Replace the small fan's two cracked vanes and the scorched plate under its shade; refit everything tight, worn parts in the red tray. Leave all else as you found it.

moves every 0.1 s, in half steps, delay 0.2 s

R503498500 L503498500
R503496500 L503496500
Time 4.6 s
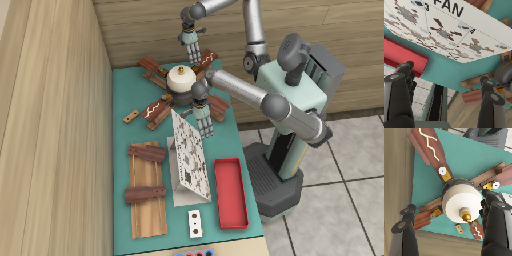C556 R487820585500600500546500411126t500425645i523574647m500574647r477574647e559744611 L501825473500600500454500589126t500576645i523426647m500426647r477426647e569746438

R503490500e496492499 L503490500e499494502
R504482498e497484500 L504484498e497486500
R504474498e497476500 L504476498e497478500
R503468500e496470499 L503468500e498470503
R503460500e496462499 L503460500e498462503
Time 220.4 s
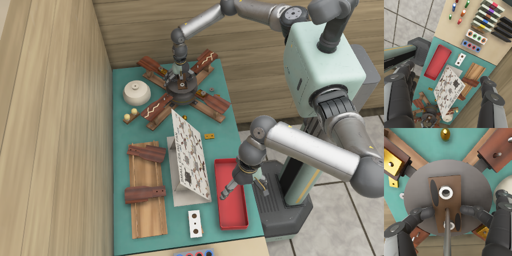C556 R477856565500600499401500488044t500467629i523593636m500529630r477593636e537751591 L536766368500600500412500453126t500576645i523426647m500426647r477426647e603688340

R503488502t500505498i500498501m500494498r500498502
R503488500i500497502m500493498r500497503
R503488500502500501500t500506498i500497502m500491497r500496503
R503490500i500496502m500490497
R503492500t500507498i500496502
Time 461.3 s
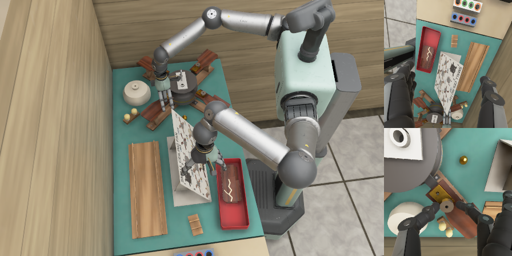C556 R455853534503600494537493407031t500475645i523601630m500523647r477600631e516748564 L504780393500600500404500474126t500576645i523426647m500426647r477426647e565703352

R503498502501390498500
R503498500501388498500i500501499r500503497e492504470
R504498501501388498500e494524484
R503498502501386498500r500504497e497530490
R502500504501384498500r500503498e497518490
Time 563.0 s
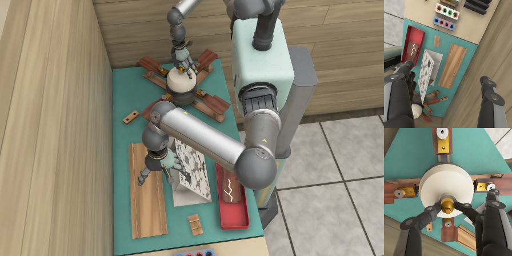C556 R476831566502600494566494425021t500479644i523584643m500518646r477579645e524729617 L468761377500600500407500463126t500576645i523426647m500426647r477426647e533683342

R505498496500616500500m500479491r500499501
R505498496499614502500
R504498495499616502500
R504498495500614500500e488496496 Le498498503
R504498495500616500500
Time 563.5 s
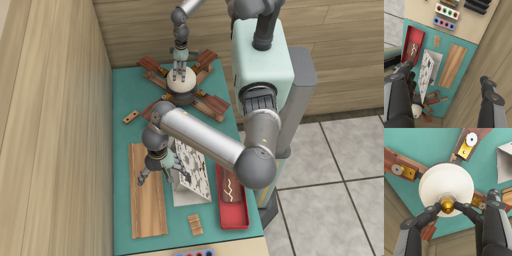C556 R476831566496600495476494403021t500479644i523584643m500518646r477578645e527730617 L468761377500600500407500463126t500576645i523426647m500426647r477426647e533683342

R504498495502614501500
R504498495502614501500
R502498497499616502500e474498491
R502498497499608502500t500512496i500504498m500484494
R502496497502584501500t500504499i500501499m500494498
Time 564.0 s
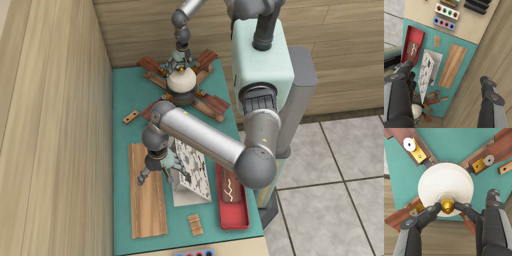C556 R476831566494600502401494486021t500479644i523584643m500518646r477578645e522730616 L468761377500600500407500463126t500576645i523426647m500426647r477426647e533683342

R502498497502556501500t500499500i500499500m500499500
R502498497500526500500i500499501m500500499
Rt500499500
R503498500t500499500m500500499
Rt500497500i500502499m500501500r500505498
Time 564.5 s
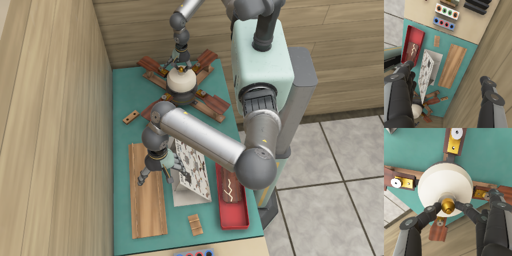C556 R476831565496600505409494540025t500478644i523585643m500521646r477578646e519730615 L468761377500600500407500463126t500576645i523426647m500426647r477426647e533683342

R503498500499492502500i500503498m500501500
R503498500500452500500t500499500m500501500
R503498500500410500500
R503498500500388500500e518496506
R504500501500384500500i500507495r500507495
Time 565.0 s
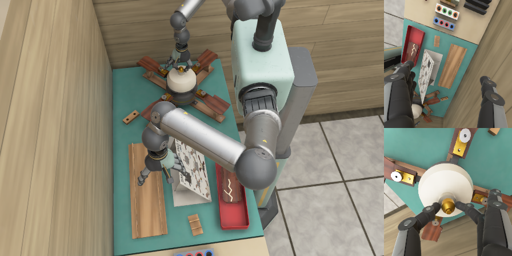C556 R476831565494600503400494507029t500476644i523585642m500522646r477583643e522730616 L468761377500600500407500463126t500576645i523426647m500426647r477426647e533683342

R503500500500384500500t500499500i500509494m500501500r500513491
R503500500501382498500i500514490m500501501r500515490
R500498500500386500500i500511492r500512491
R502498501498382499500i500506496r500508494
R502498501500384500500i500504496
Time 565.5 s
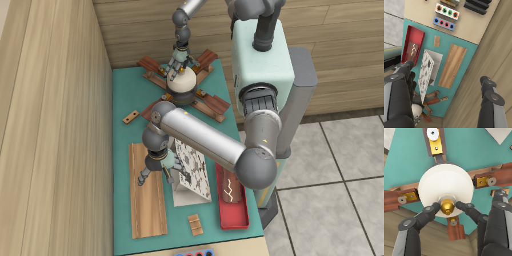C556 R477831565494600496447494416030t500475644i523596635m500523647r477599633e526730617 L468761377500600500407500463126t500576645i523426647m500426647r477426647e533683342

R502498501500386500500i500505496e487494498
R503500500501384498500
R500498500500382500500
R503498500500384500500
R501498498500386500500r500501499e472492495
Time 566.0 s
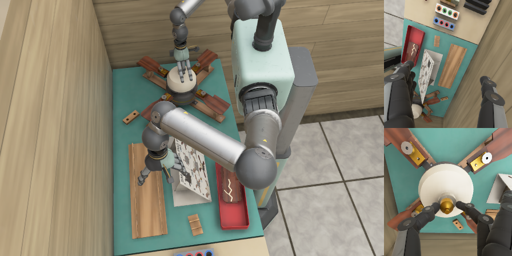C556 R477831566500600493540494409031t500475644i523602630m500523647r477601631e525730617 L468761377500600500407500463126t500576645i523426647m500426647r477426647e533683342

R503500500501386498500t500500501
R502498501500384500500
R503498500500384500500r500502498
R502498501500384500500
R502498501500384500500e471492492
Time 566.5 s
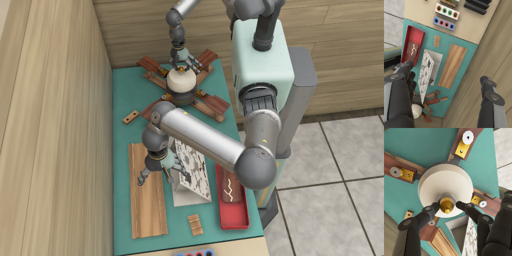C556 R477831566506600497600494503031t500474645i523602630m500523647r477600631e519729615 L468761377500600500407500463126t500576645i523426647m500426647r477426647e533683342

R501498498500384500500r500503497
R501498498500386500500
R503500500501386498500
R503498500500386500500e489494495
R503498500500384500500i500500499
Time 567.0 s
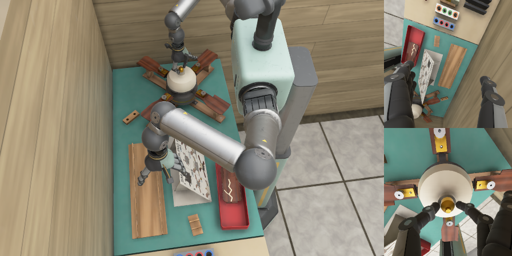C556 R477831566505600504545494589031t500475645i523602630m500523647r477600631e514728613 L468761377500600500407500463126t500576645i523426647m500426647r477426647e533683342

R503498500500382500500
R503500500500388500500t500503500i500501499m500498500r500502498
R503498500500416500500t500506500m500495500
R503498500500448500500t500506500m500495500
R503498500500474500500t500506500m500495500r500503497
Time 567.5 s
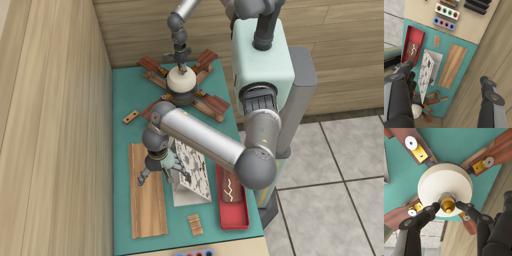C556 R477831566499600507450494586027t500477645i523603629m500522647r477600632e516727614 L468761377500600500407500463126t500576645i523426647m500426647r477426647e533683342

Rt500504498i500499501m500493498
Rt500510496i500495505m500484494r500500499
R500500500t500515493i500494505m500476489r500497502
R500500500500508500500t500516493i500494505m500475489r500495504
R501498498500548500500t500517493i500494505r500496503e485492494 Le499498502
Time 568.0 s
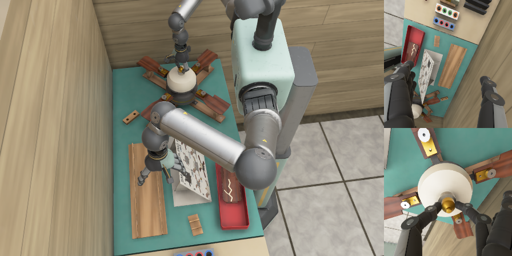C556 R477831566498600507440494580023t500479645i523601631m500520647r477597634e516727614 L468761377500600500407500463126t500576645i523426647m500426647r477426647e533683342

R500498500500592500500t500516494i500494505r500497502
R500498500500610500500i500493505r500498501
R502498501502614501500
R502498501502618501500
R502498501500618503500i500496502r500503498e502498501 Le499498502
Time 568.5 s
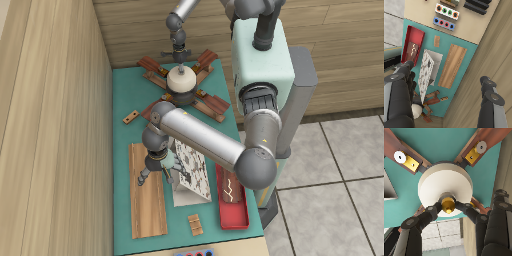C556 R477831565504600506513494599021t500480645i523590639m500519646r477586642e514727613 L468761376500600500407500463126t500576645i523426647m500426647r477426647e533683342

R503498502499616502500i500495503
R504498501500614500500
R504498501500616500500i500495503
R504498501500616500500
R506498499500616500500
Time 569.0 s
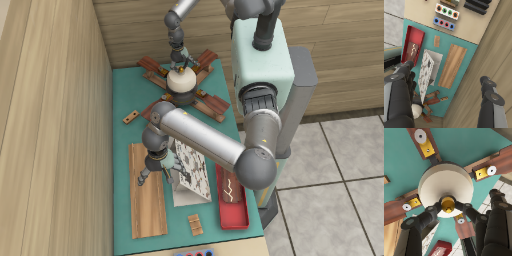C556 R476831565507600499594494535021t500480645i523584643m500519646r477586642e517728614 L468761377500600500407500463126t500576645i523426647m500426647r477426647e533683342

R507498500502616501500
R507498500502616501500e519500508
R507498497500616500500
R507498497500614500500
R507498497500616500500
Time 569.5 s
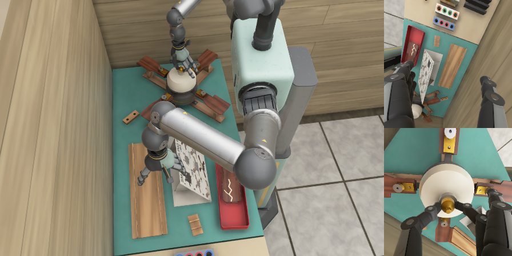C556 R476831566502600494575494434021t500479645i523582644m500518646r477586642e523729616 L468761377500600500407500463126t500576645i523426647m500426647r477426647e533683342

R507498497499616502500
R506498495499614502500
R506498495500614500500
R506498495500614500500e493498500
R505498494500614500500e490498500
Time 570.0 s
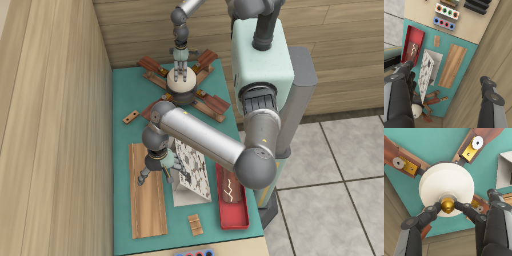C556 R476831566496600495476494403021t500479645i523582644m500518646r477586642e527730617 L468761377500600500407500463126t500576645i523426647m500426647r477426647e533683342

R505498494499612502500e488500496
R504498495499614502500e484498496
R504498495499616502500
R504498495500616500500
R504498495500610500500t500513495m500482493r500502499
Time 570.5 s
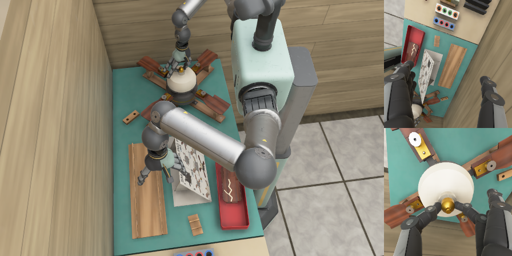C556 R476832566493600500407494464021t500479645i523582644m500518646r477586642e525730617 L468761377500600500407500463126t500576645i523426647m500426647r477426647e533683342

R502498497502582501500t500504499m500494498r500501500
R502498497502552501500t500499500m500500501
R502498497499526502500m500501500r500499500
Rt500499500
R501498498500500500500t500499500m500500499
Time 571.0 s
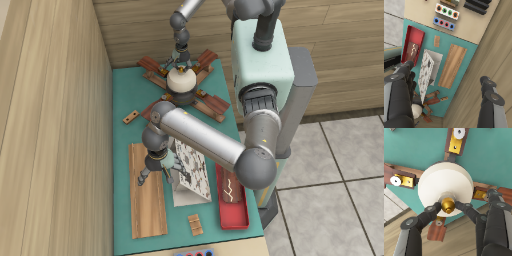C556 R477832566496600505408494539025t500478645i523582644m500521647r477585642e520730616 L468761377500600500407500463126t500576645i523426647m500426647r477426647e533683342

Rt500497500i500501499m500502500r500504497
Rm500502500
R503500500500492500500
R503500500500452500500i500509495e505494504
R503498500500410500500i500513492r500512493
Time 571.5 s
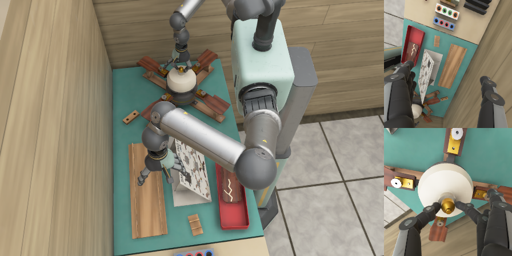C556 R476832566496600505408494538029t500476645i523582643m500523647r477582644e520730615 L468761377500600500407500463126t500576645i523426647m500426647r477426647e533683342

R504498501500392500500i500513491r500518488
R506500499500386500500i500509493r500515490
R503500500500386500500i500508493r500508494
R501498498498386499500i500506495r500504496
R502498501501386498500r500506495
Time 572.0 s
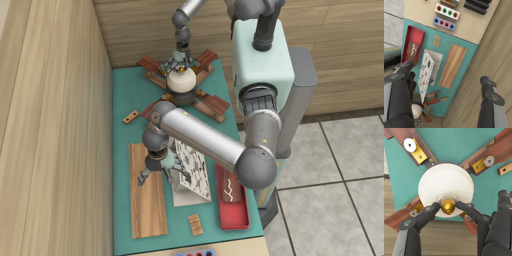C556 R477832565493600499416494445030t500475645i523598633m500523647r477596635e525730617 L468761377500600500407500463126t500576645i523426647m500426647r477426647e533683342

R502498501501384498500
R502498501500386500500e493494500
R503500500498384499500r500501499
R500498500500386500500
R503498500500386500500
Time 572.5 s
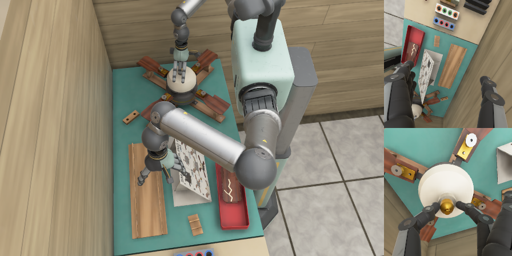C556 R477832566497600494497494400031t500475645i523602629m500523647r477602629e526730617 L468761377500600500407500463126t500576645i523426647m500426647r477426647e533683342

R503498500500386500500r500502498
R503500500500388500500e472492495
R502498501500386500500
R500498500500384500500
R503500500501386498500
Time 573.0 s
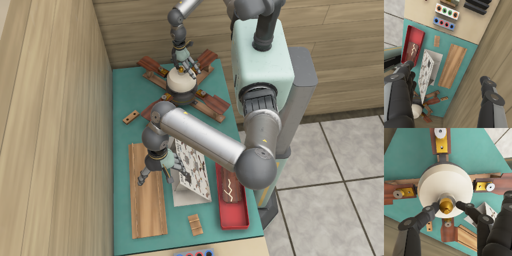C556 R477831566504600495591494459031t500475645i523602629m500523647r477601631e521729616 L468761377500600500407500463126t500576645i523426647m500426647r477426647e533683342

R503498500500388500500
R500498500500386500500e476494492
R502498501500386500500
R501498498500386500500
R504498498501388498500e483494493
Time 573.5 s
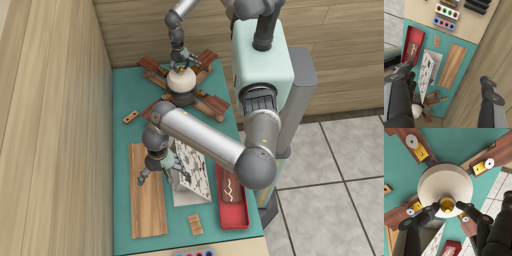C556 R477832566506600501585494552031t500475645i523602629m500523647r477601631e517728614 L468761377500600500407500463126t500576645i523426647m500426647r477426647e533683342

R503498500501386498500
R502498501500392500500t500502500m500498500r500502498
R503500500500416500500t500506500m500495500
R503498500500448500500m500495500e496496499
R503498500500474500500t500506500m500495500r500502498
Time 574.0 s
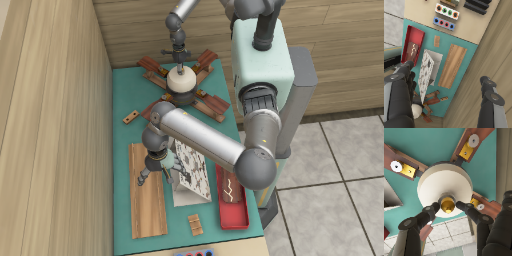C556 R477832566502600506495494600028t500476645i523602629m500522647r477601631e514727613 L468761377500600500407500463126t500576645i523426647m500426647r477426647e533683342

Rt500503499m500496499
Rt500508497i500496503m500487495r500499500
Rt500514494i500494505m500478490r500497503
R502498501500508500500t500518492i500494505m500472487r500495504
R502498501500548500500t500521491i500494505m500468484r500495504
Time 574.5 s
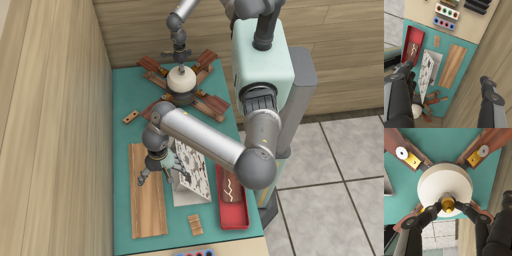C556 R477832566502600507483494598021t500480645i523600631m500519647r477598633e514727613 L468761377500600500407500463126t500576645i523426647m500426647r477426647e533683342

R502498501500590500500t500522490i500494505m500467482r500494504
R503498500499608502500i500493505r500495504
R503498500500614503500i500493504r500496503e500498500 Le498498503
R502498501502614501500i500495503m500467483r500495503
R503498500500612500500i500494503r500498501
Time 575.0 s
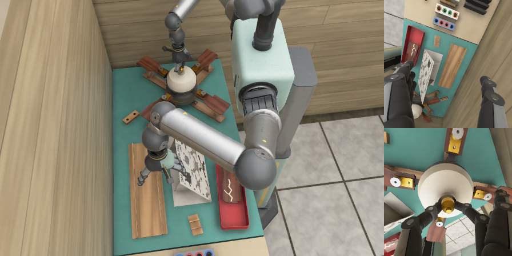C556 R477832566505600503556495583019t500481644i523589639m500518646r477591639e515727614 L468761377500600500407500463126t500576645i523426647m500426647r477426647e533683342

R504498501500586500500i500493504
R504498501500560500500r500498501
R504498501500548500500i500495503r500496502
R504498501500546500500
R504498501501546498500r500496502
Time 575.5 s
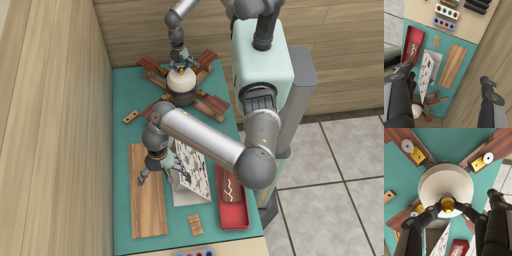C556 R476832566506600498596494527019t500481644i523582644m500518646r477587641e517728614 L468761377500600500407500463126t500576645i523426647m500426647r477426647e533683342

R506498499501544498500m500468483r500496502
R506498499500544500500
R506498499500544500500
R506498499502544501500i500501499r500497501
R506498499502544501500
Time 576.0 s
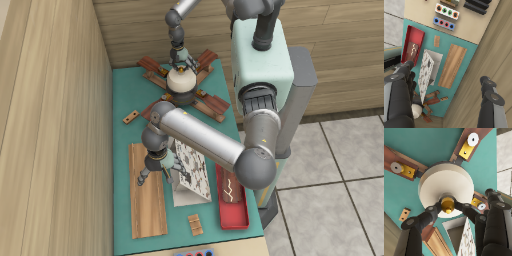C556 R476832566506600496598494481019t500481644i523579645m500518646r477581644e520729615 L468761377500600500407500463126t500576645i523426647m500426647r477426647e533683342

R506498499500544500500e505496504
R506498499500544500500i500498500r500499500
R507498497500544500500
R507498497500546500500
R507498497500544500500
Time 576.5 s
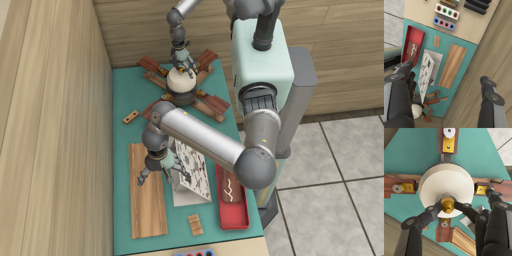C556 R476832566503600494582494442019t500480644i523578645m500517646r477578645e522729616 L468761377500600500407500463126t500576645i523426647m500426647r477426647e533683342

R507498497500546500500
R507498497500544500500m500468483
R507498497500544500500
R507498497500544500500t500523489
R507498497500544500500m500467482
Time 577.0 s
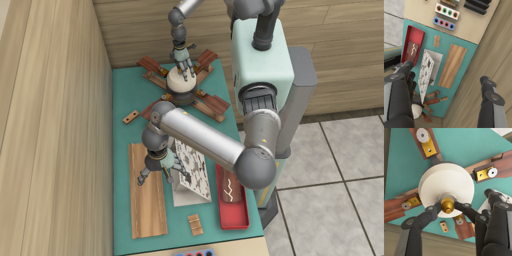C556 R476832566500600494551494414019t500480644i523578645m500517646r477578645e524730617 L468761377500600500407500463126t500576645i523426647m500426647r477426647e533683342

R507498497500546500500
R506498495500546500500
R506498495500544500500
R503498500500492500500
hold
